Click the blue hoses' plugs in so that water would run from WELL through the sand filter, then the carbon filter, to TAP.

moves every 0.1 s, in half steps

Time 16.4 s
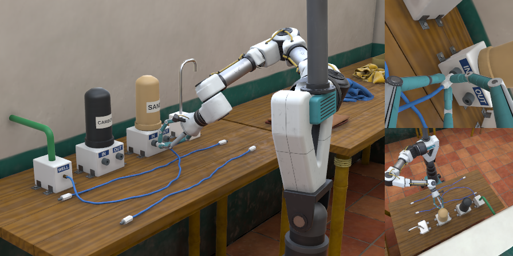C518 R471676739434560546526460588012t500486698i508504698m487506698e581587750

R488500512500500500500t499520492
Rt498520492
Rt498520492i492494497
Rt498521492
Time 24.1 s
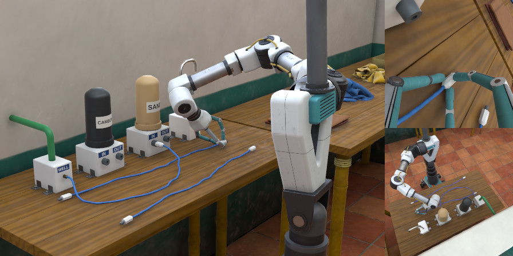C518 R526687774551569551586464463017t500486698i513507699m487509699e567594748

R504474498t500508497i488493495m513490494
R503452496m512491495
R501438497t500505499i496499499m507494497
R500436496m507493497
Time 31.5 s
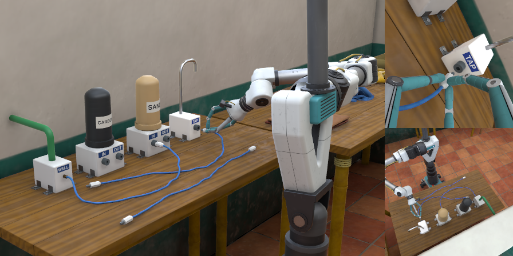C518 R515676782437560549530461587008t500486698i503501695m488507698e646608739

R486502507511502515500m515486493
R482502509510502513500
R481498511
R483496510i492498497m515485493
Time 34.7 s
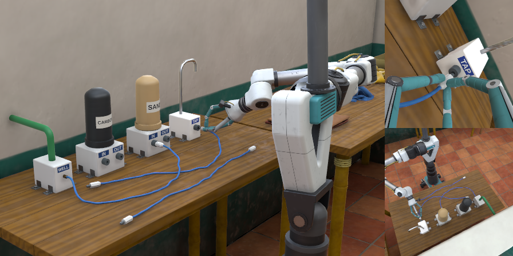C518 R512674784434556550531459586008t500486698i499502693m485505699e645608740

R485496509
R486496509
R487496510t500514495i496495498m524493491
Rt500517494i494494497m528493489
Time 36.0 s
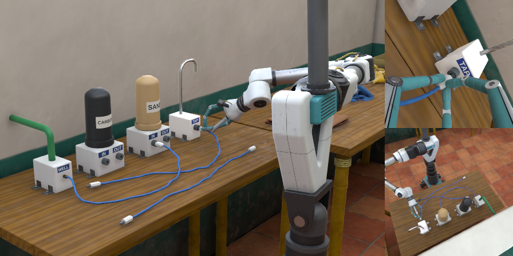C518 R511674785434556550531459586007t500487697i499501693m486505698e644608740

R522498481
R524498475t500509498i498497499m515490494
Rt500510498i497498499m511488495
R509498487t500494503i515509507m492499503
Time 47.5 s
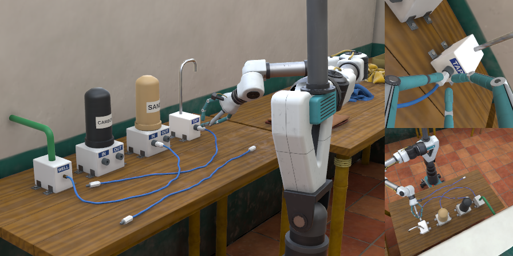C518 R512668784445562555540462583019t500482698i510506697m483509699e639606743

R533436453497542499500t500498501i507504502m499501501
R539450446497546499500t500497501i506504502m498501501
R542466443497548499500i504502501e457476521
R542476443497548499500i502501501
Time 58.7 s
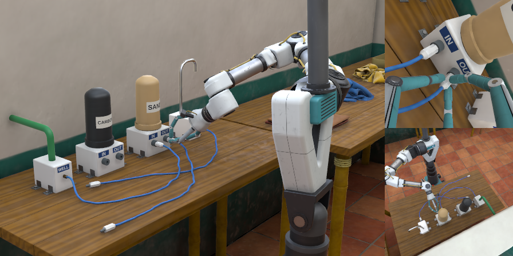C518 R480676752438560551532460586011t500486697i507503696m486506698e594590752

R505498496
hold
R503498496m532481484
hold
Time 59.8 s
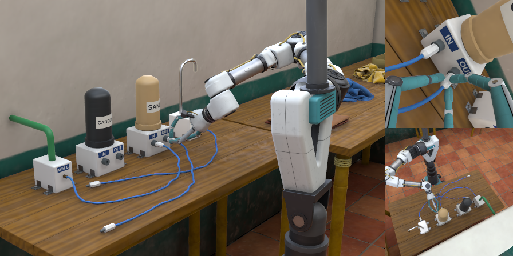C518 R480676752438560551533460586015t500484698i508505697m485508699e595590752

Rt500500499
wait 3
R506472493498502501500t500499500i502501500m499500499
R510444484492504502500
R506416466479506503500t500499500
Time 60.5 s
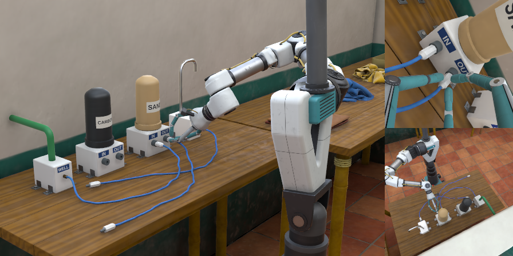C518 R481673751439560551534461586018t500483697i509505697m484508698e596589752

R496406449468510502500t500498501i506503501m498501501e523462492
R475418432460512504500i507504502m498502501e493456490
R456438421455514503500t500498502i506504502
R443460416453514504500t500498501i504502501
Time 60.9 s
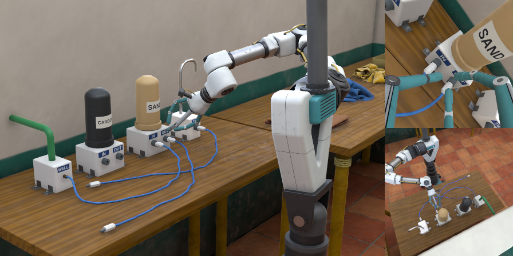C518 R478660742440568542540479589026t500480699i516509699m482510699e596582750

R438474416452514505500i502501501
R440484420452514505500
R441488422452514505500
R441492426452516505500e452504496
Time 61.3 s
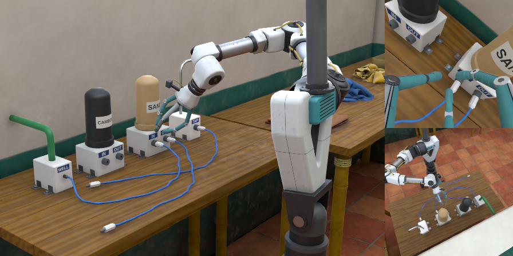C518 R469658728442576528547504588029t500479699i518510700m482510699e586581749

R442496428452516505500
R443498430452514505500
R444502429452514505500
R443502430452514505500
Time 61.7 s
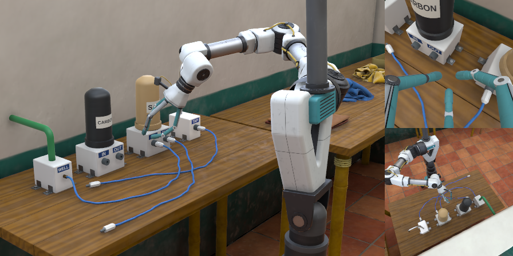C518 R459658716442580512555528579029t500479699i518510700m482510699e578582749

R444506429452514505500
R442510428452516505500e459530497
R441516426452516507500
R441524426454516506500
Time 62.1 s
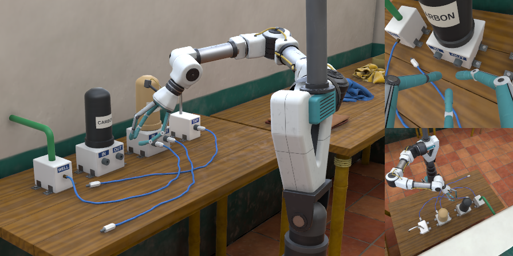C518 R449660704440580495560549563029t500479699i518510700m482510699e571587748

R442532424453514504500
R440544424453514504500
R441556426454514506500
R447562430459512506500
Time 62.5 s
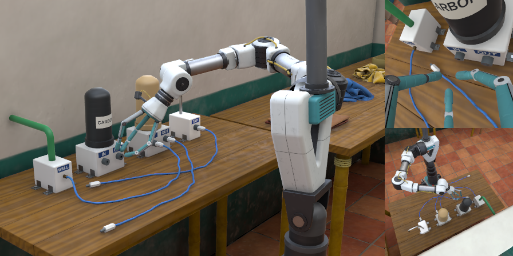C518 R439666691437575480563564543029t500479699i518510700m482510699e562595747

R453562438467510505500
R463552449478508504500e465548488
R472542460486504502500e470532488
R483526473e481518492
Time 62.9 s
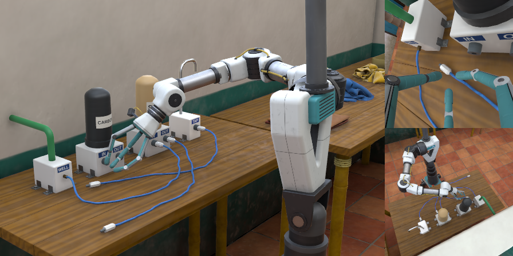C518 R432675682435570472564571529029t500479699i518510700m482510699e555604745

Re488512494
hold
hold
R502498495
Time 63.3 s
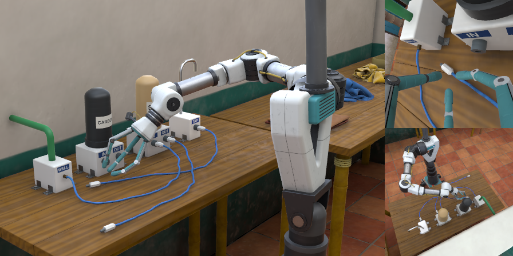C518 R431677680434569471563572528029t500479699i518510700m482510699e554604744

hold
hold
R479506488
R457516480
R445530473
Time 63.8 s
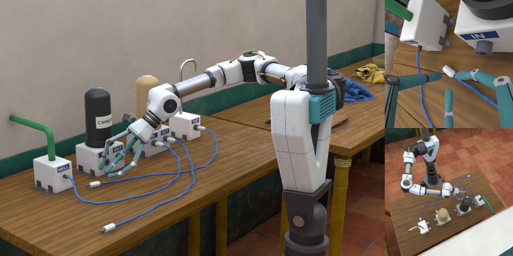C518 R427678679434569470563572528029t500479699i518510700m482510699e551605743

R445540473
R459542479
R473538486
R487524491501500502500
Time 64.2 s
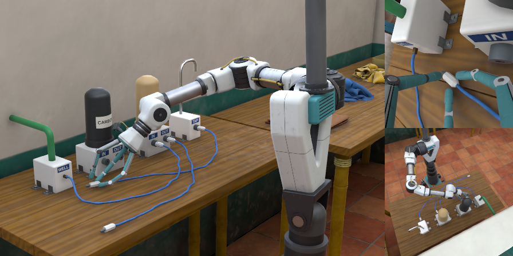C518 R421685676435570470564572528029t500479699i518510700m482510699e544610738

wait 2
Ri501501500
Rm499501501
hold
R501502497t500504500i496499500m503499500
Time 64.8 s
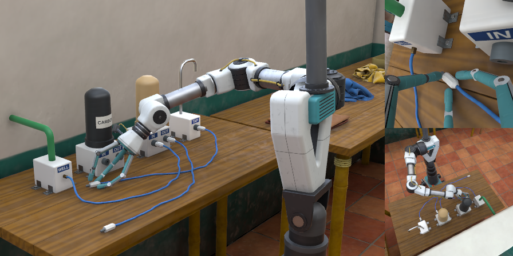C518 R420686676434569471563572529028t500479699i518510699m482510699e543611738

R501506497m504498500
R499510498t500504500i496499500
R500510496t500504500i496499500m504499500
R500504496t500502499i496499499m504500499
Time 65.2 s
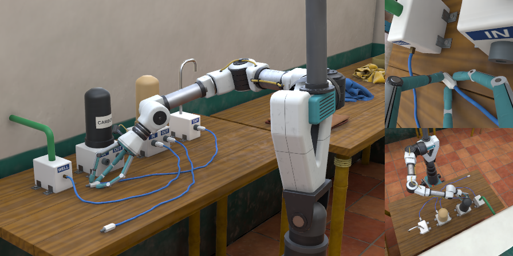C518 R420687676434569471563572529018t500484699i514506699m486506699e543612738

R500496496t500506497i491497497m509497497
R500480496t500510496i487495495m513495495
R501460497m512495496
R501442497t500507499
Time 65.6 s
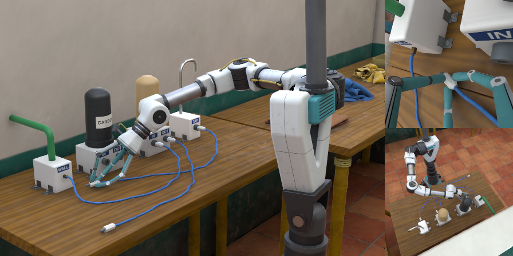C518 R420685676434569471563572529015t500487697i513506698m487506698e543611738

R501434497t500505499i487494496m512494496
R500444496
Rm513495496
R500482496
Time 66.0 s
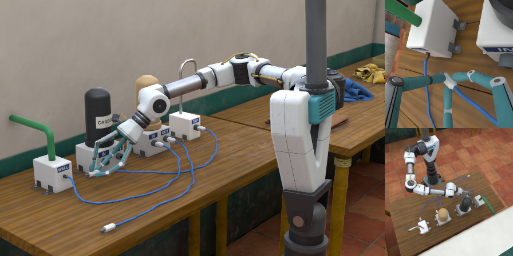C518 R420676676434569471563572529015t500487698i513506698m487505698e544606739

hold
R501496497i488495495m513495495
hold
R504498498t500508497i484493494m516494494
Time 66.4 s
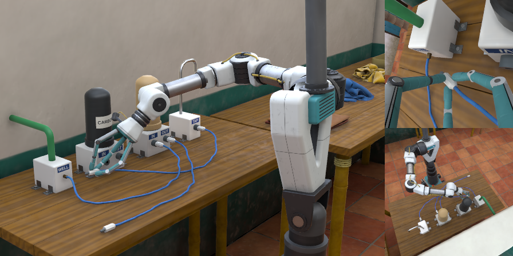C518 R420676676434569471563572529014t500487698i513506698m487506698e544606739

R522494505502512499500t500515494i476488489m525489489
R542492513502528499500t500516494i474488488m526488488
R555488518501540502500i474487488m526488488
R560490518501546502500t500514495m527488488
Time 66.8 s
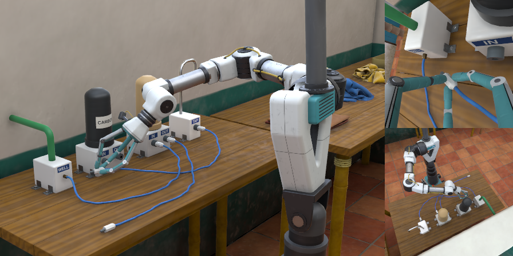C518 R425675678431569479566572522012t500489697i512506698m488505698e547600740

R555492518501548502500i474488488e517470508
R551492518501550502500i473488488e508486503
R548492517501552502500t500513495e500498500
R545494516499552503500e494506496
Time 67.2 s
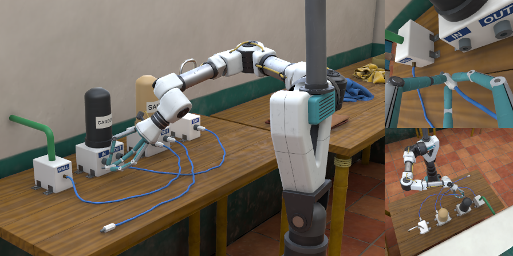C518 R434674682428569498569573504012t500489697i512505698m488505698e549597741

R544496514499552503500e485510492
R544496513502552504500e476510487
R544498513502552504500e473510486
R544498514501552502500e470510483
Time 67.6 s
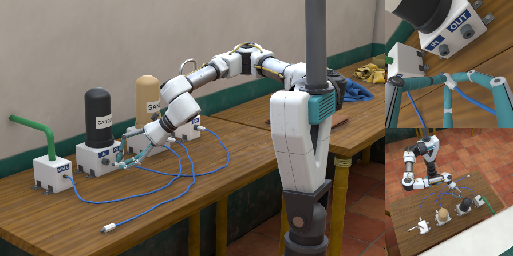C518 R441674687429568518566574484012t500489697i512505698m488505698e546598739

R543500520501550502500t500513496i472489488m528489488e468510480
R541502525501550502500
R531502534501550502500
R521504543501548502500
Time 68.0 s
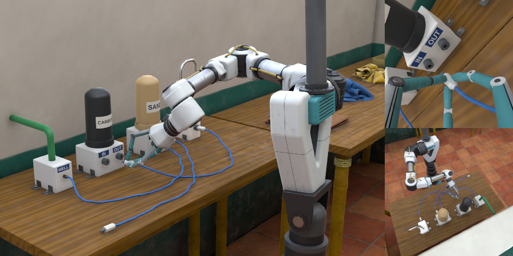C518 R448675692436567537558574467012t500489697i512506698m488505698e541600736

R505506548501540502500
R493508545501528502500
R491504533502516499500
R494500516502508499500i472490488m528490488
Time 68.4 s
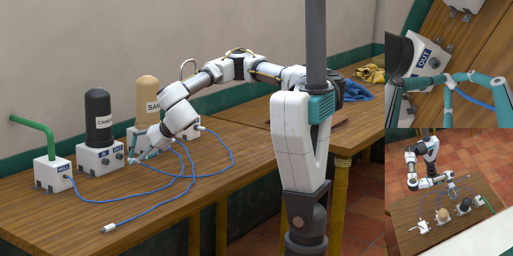C518 R448676700443567548551575457012t500489697i512506698m488506698e539602735

hold
Rt500512496
Ri471489487m529490487
hold
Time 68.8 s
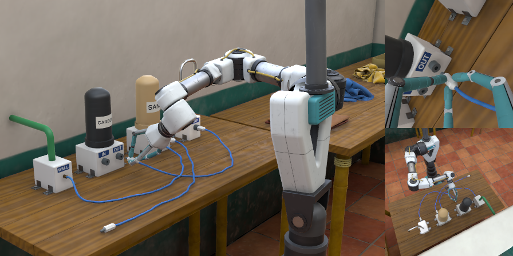C518 R448676701444566550550575456012t500490697i512506698m488506698e539602735

R494498501i471490487
R482496509496502497500
R474496515t500511496
R475496516
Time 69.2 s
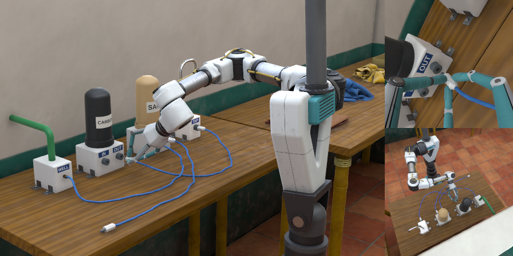C518 R446676703445568549551574455012t500490697i512506698m488506698e538602735

R480498514e503496501
R484498512
R485496511
R488498508i470491487
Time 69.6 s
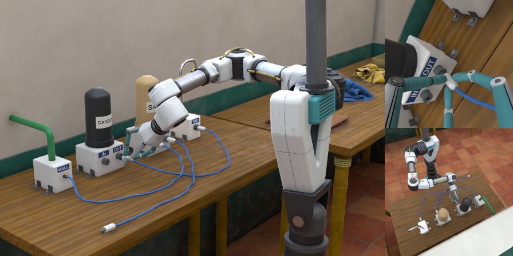C518 R443676705445568549551573455012t500490697i512507698m488506698e538602734

R490498507i471491488m529490488
Rt500510497m528490488
Ri472489488
Rt500509498
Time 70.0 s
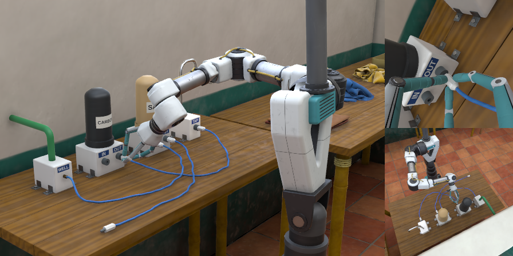C518 R442676706445568549551573455012t500491697i512508698m488508698e538602734

Rt500508497m529489487
hold
R496498502t500511496i466487484m534487484
R495498504t500513495i464485482m536486482
R493498508m537485482
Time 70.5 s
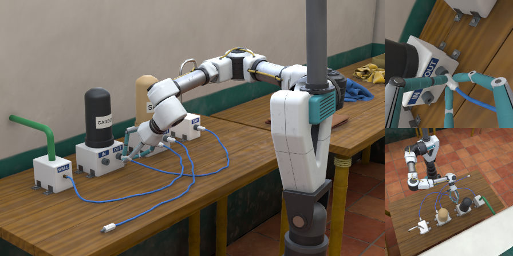C518 R442676706445568549551573455012t500491697i512508698m488507698e538602734

R489498510t500513495m536486482
R488498512i465486483m535486483
R486498513t500512496
R485498516
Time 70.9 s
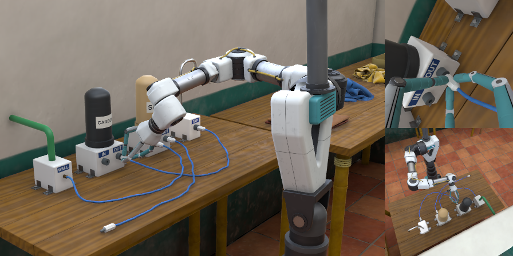C518 R441676707446568548551573455012t500493696i512510698m488510698e539602735

Rt500510497
Rt500509497
R488500512
Rt500515493i469479485m530479485
hold
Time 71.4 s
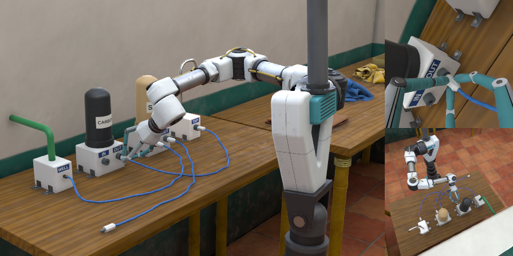C518 R441676707446569548551573455012t500494696i512510698m488510698e539602735

hold
R491500509t500519491i464478481m535478481
R490500511t500520491i463477480m537477480
hold
R488500512
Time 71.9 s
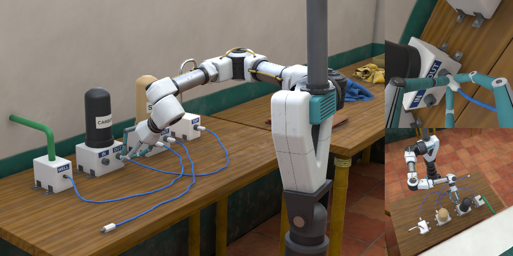C518 R440676707445568548551573455011t500495695i512509698m488509698e539602735

hold
R488500512
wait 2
R493500508
R497500504
R502498499
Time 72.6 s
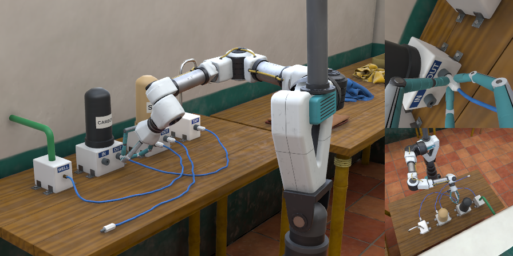C518 R440676707445568548551573455011t500495695i512509698m488509698e539602735

R505498496
R505498496
hold
hold
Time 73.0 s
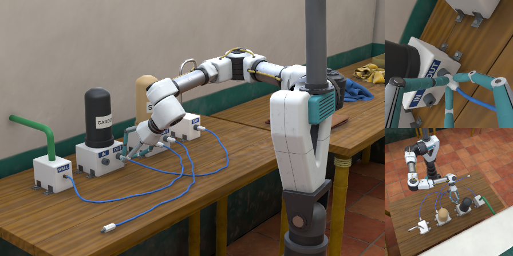C518 R441676707445568549551573455010t500494695i512508698m488508698e539602735

hold
Rt500511496i481489492m519489492
R499496498t500501500i500500501m500500501
Rt500499500i501500500m499500500
Rt500498500i501500500m499500500
Ri500500499m500500499
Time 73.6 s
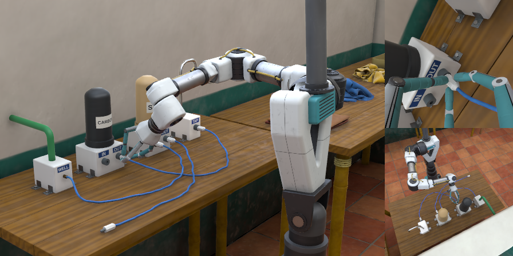C518 R441676707445568549551573455015t500492695i514509699m485509699e539602735

hold
Rm501499499
hold
R504484494500498500500t500498500i501500500m499500500
R509460491500494500500
R517432479500486500500i501500500e524462513
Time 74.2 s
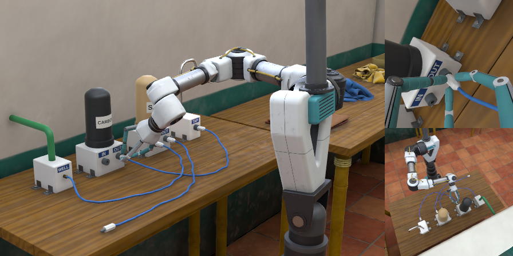C518 R441675707445568549551573455017t500490695i515510698m485509698e539601735

R525412459500476500500t500496501i501500500m499501500e536450520
R527414434502466499500t500493503i502501501m498501501e532450516
R524430411501458497500t500492503i502501501m498501501e526460512
R519450396501452497500t500494503e516474506
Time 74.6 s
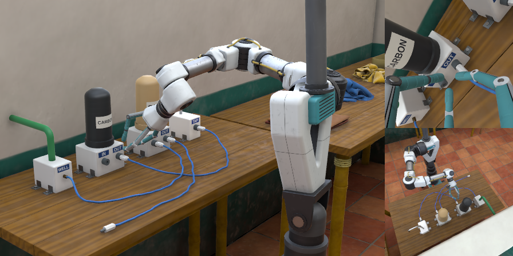C518 R444661698438568539558573464025t500483698i517510699m483510699e544593737

R517470390499450498500i501500500m499500500e514484507
R514480389500450500500i501500500m499500500e509490505
R511488393500450500500t500499500
R510492396500450500500
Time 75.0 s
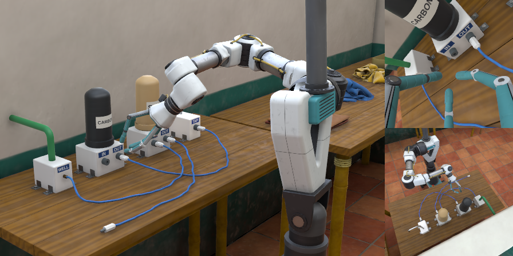C518 R446657679430568521566573482029t500479700i518510699m482511699e544590737

R509496396499450498500
R508500399499450498500
R508500399499450498500e498504501
R506504400499450498500e496504500
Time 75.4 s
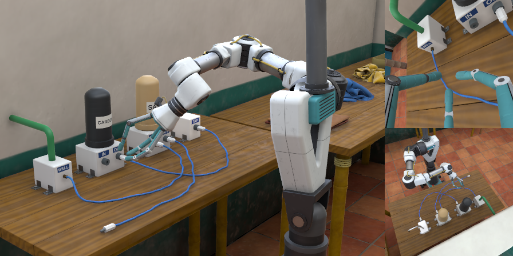C518 R447657662428569500569572501029t500479700i518510699m482511699e543591737

R506506400500448500500e491506495
R506510400500448500500e488512494
R505514398497450499500e482516491
R504520396497450499500e474522483
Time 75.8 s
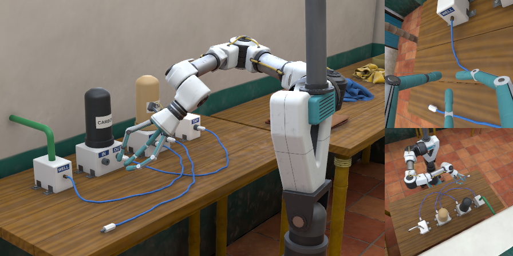C518 R448658647430569483567572518029t500479700i518510699m482511699e541592735

R502530393497450499500e469522481
R504542392500450500500
R503556395500452500500
R505562403500458500500
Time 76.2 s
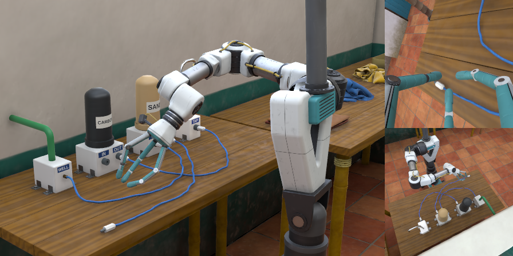C518 R449665626439570462559572537029t500479700i518510699m482511699e534596730

R502562415500464500500
R502556428498474501500
R503546441498484501500
R505534458
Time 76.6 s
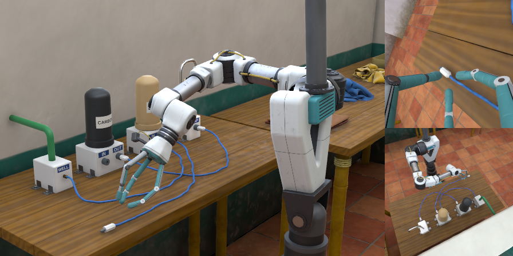C518 R450674613446569452552572546029t500479700i518510699m482511699e528603725

R503518474500496500500
hold
hold
R501500497
hold
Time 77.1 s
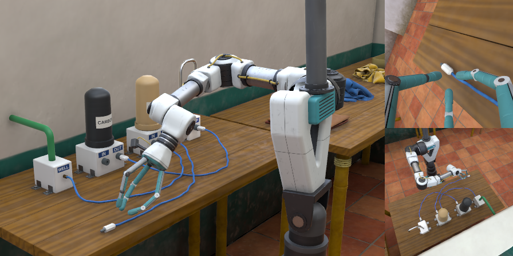C518 R450677611447569451551572547029t500479700i518510699m482511699e526605724

hold
hold
R502500499
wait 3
R483508482500498500500e487502486
